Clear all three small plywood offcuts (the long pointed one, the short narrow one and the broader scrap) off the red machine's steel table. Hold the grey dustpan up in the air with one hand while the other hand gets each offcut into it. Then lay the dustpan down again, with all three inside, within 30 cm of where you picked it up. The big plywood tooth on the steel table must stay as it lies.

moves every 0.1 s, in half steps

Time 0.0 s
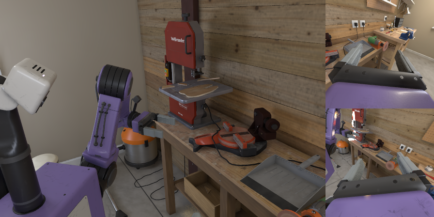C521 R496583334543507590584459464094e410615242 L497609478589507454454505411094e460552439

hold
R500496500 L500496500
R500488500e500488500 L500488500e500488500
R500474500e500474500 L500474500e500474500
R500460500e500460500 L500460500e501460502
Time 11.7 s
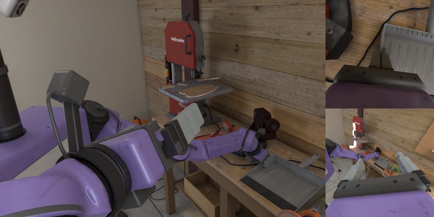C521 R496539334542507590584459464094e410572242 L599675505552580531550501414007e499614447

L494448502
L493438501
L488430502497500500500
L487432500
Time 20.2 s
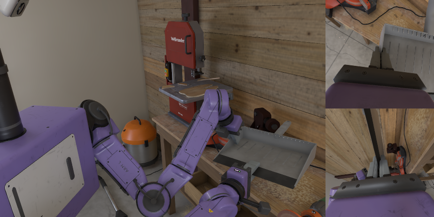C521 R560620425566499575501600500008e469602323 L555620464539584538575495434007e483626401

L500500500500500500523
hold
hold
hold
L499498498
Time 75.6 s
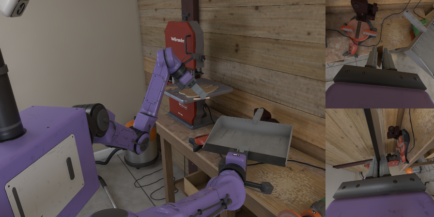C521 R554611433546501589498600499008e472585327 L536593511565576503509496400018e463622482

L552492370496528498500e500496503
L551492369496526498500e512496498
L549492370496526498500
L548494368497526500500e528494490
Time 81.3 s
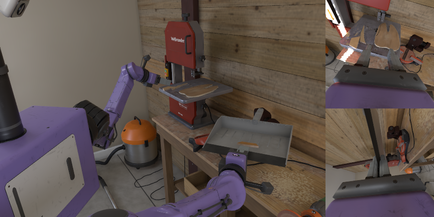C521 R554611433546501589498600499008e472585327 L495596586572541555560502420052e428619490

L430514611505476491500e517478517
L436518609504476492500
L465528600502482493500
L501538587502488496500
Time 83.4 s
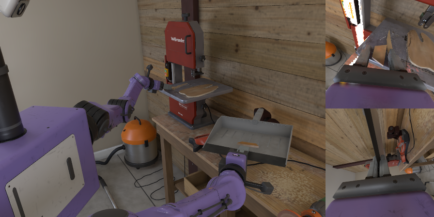C521 R554611433546501589498600499008e472585327 L497613620566536566571500430052e447598500

hold
L499500498500500500497
hold
L499500498500500500497
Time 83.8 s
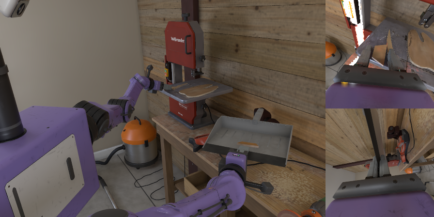C521 R554611433546501589498600499008e472585327 L497613620565536567571500430049e448598500

L500498500500500500497
L500498500500500500497
L500498500500500500497
L499498498500500500497
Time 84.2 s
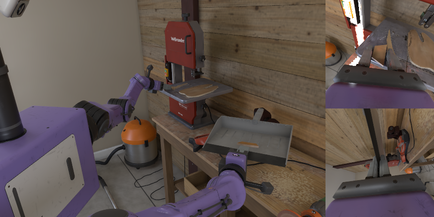C521 R554611433546501589498600499008e472585327 L497613620565536567571500430043e448597501

L499498498500500500497
L499498498500500500497
L499498498500500500497
L499498498500500500497
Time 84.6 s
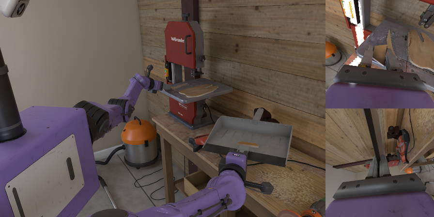C521 R554611433546501589498600499008e472585327 L497613620565536567571500430037e448597500

L499500498500500500497
L499500498500500500497
hold
L499496498500500500497
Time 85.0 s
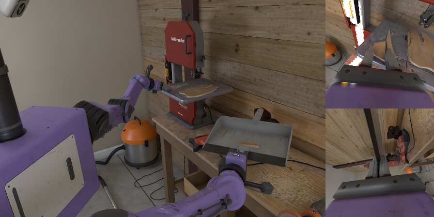C521 R554611433546501589498600499008e472585327 L497613620565536567571500430034e448598500

L499484498
L497470497500500500497
L493462495
L491466492
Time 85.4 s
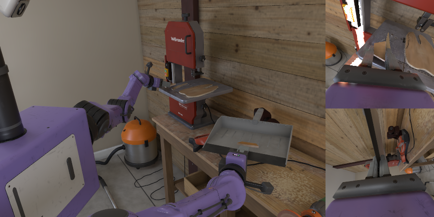C521 R554611433546501589498600499008e472585327 L497608619565536566571500430034e447598500

L492478493
hold
hold
hold
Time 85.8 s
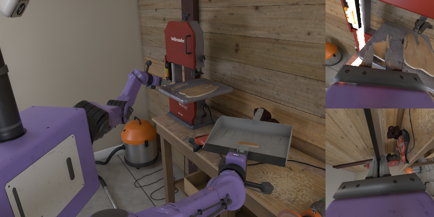C521 R554611433546502589498600499008e472585327 L496607619565536566571500430034e446599500

L485490484e478528492
L472484466e461554483
L473478435500504500500e446578472
L491474409500510500500
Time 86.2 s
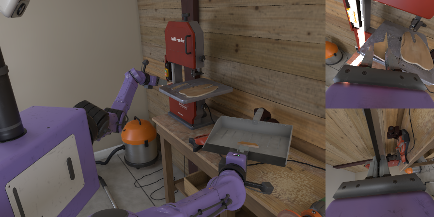C521 R554611433546502589498600499008e472585327 L492604612566536566571500429034e441607498

L525476392498518501500
L556480388497524503500
L576482387497528503500
L581484388496528501500e484528480
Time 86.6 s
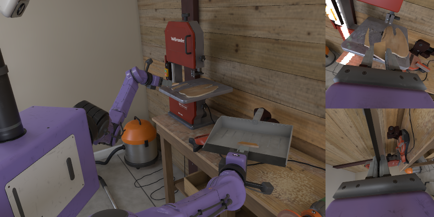C521 R554611433546501589498600499008e472585327 L501600592573538556561501420034e435617492

L580484386496528501500
L577484386497528503500
L576484384497528503500
L578486383497528503500
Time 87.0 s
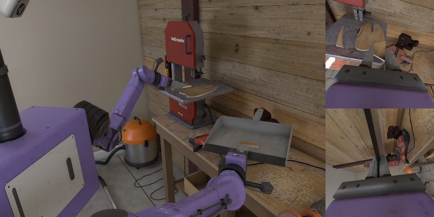C521 R554611433546501589498600499008e472585327 L515598572581540543547500412034e433621489

L575488383496528501500e498510491
L574488381497528503500e498506494
L569486379497528503500e500504497
L568488378497526503500e506502498
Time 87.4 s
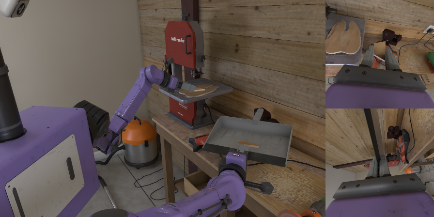C521 R554611433546502589498600499008e472585327 L528596550586542528532499405034e433623488

L568490378497528503500
L568490378495528504500
L565490377495528504500
L563490377496528501500
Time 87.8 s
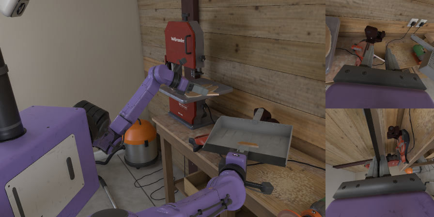C521 R554611433546502589498600499008e472585327 L540594528589545513516497401034e435623488

L558492375496528501500
L557494374497528503500e521494506
L557494374497528503500e523488510
L554494373497528503500
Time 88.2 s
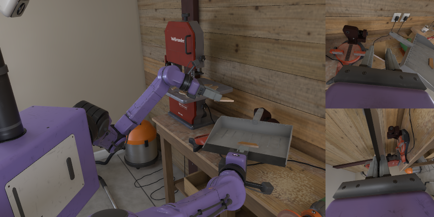C521 R554611433546501589498600499008e472585327 L550593506589546497499495400034e439622488

L553496375497528503500
L552496373497528503500
L550498372497528503500
L549496370497528503500
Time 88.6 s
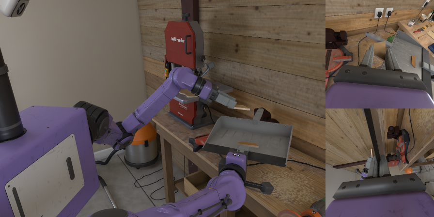C521 R554611433546502589498600499008e472585327 L560593483586548481482493402034e446620490

L548498371497530503500e546476509
L546500373496528501500e546474509
L544516379496526501500
L541532392496524501500
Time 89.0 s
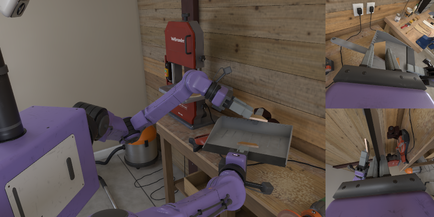C521 R554611433546501589498600499008e472585327 L568595460581548466466491406034e454615491

L533558427
L523574461498508501500
L511572488
L503556497500502500514
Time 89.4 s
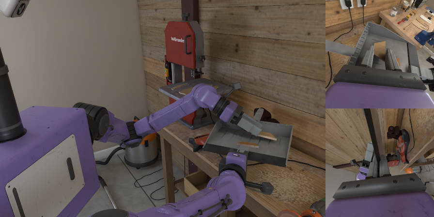C521 R554611433546502589498600499008e472585327 L572607453578549461461490408034e456619488

L500532500
hold
hold
hold
hold
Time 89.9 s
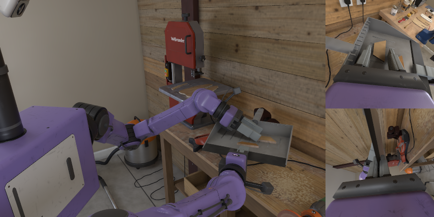C521 R554611433546502589498600499008e472585327 L572610453578549461461490409048e455621487

L496476501
L493450503
L488418510500498500500e513464523
L480404524500494500500e511456527
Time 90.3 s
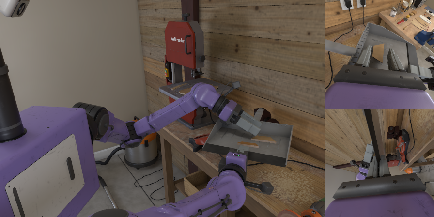C521 R554611433546502589498600499008e472585327 L571603454578549461461490408048e456618489

L474414557502486499500
L468438593502478499500
L463466620502470499500
L462484631503466500500
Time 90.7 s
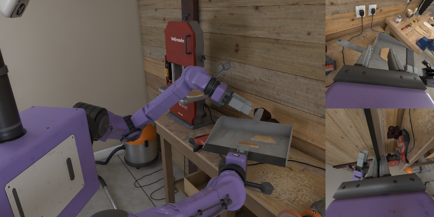C521 R554611433546501589498600499008e472585327 L566590468583548471472490404048e454614492

L460492635503464500500
L459494634504466499500
L456496633504466499500
L453498633504466502500e466504502
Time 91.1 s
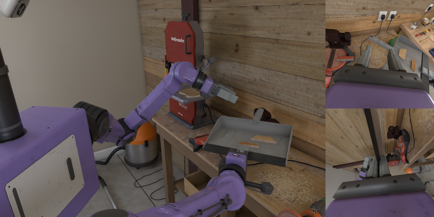C521 R554611433546502589498600499008e472585327 L559589492587548490492492401048e448617491

L451500633504464502500e467500504
L448500632503464500500e470500501
L447502631504466499500
L444502631503466500500
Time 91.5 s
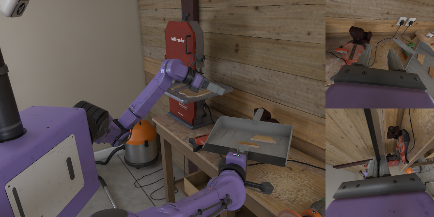C521 R554611433546502589498600499008e472585327 L550588515587548509513494401048e443618491

L441504630503466500500
L438506627503466500500
L434508625506466501500
L433508624506466501500
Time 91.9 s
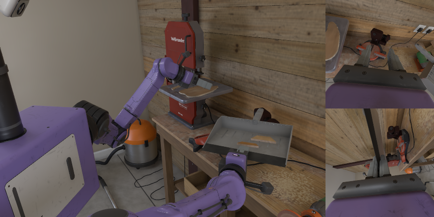C521 R554611433546502589498600499008e472585327 L540589539584548527533496406048e440618491

L430508624503466500500e484496503
L429510622503466500497e487494506
L426512622503466500497e488494504
L422512620504466499500
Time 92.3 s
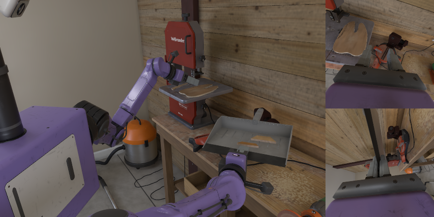C521 R554611433546502589498600499008e472585327 L528591561576547544551497414045e438617492

L420512617504468499500
L418514615504468499500
L417516614504468502500
L417518614504466502497
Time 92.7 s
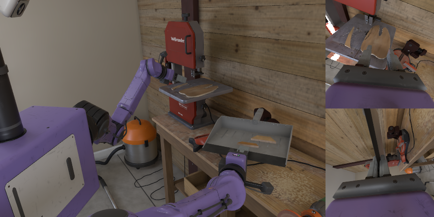C521 R554611433546502589498600499008e472585327 L514593582566546559567498426045e438616493

L417518614504466502500e507480512
L423522611503468500500e511474514
L451532604503474500500e523470515
L485544592503482500500e537466517
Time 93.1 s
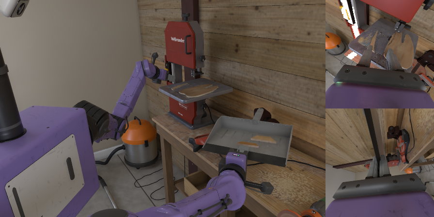C521 R554611433546501589498600499008e472585327 L501597602554545571580499439042e441611495

L510546569
L519538546
L513522523
hold
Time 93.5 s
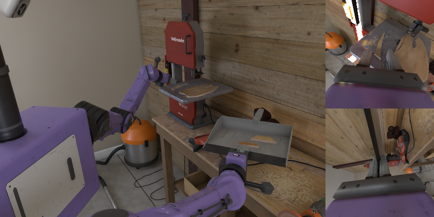C521 R554611433546502589498600499008e472585327 L504604612551545573582500443042e447606497

hold
hold
hold
hold
